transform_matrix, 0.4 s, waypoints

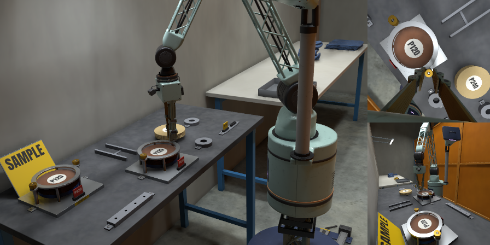R 522 217 956, 0 0 -100, 60 -80 0, 27. Base. Camera -128 1652 1619, 36 -86 -36, -93 -36 -6
matrix: 0.802 0.597 -0.001 0.522 0.597 -0.802 0.000 0.217 -0.001 0.000 -1.000 0.956; gripper: 0.027
base: 0.000 0.000 0.000

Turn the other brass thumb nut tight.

matrix: 0.800 0.600 -0.002 0.522 0.600 -0.800 -0.001 0.217 -0.002 0.000 -1.000 0.956; gripper: 0.042
base: 0.000 0.000 0.001
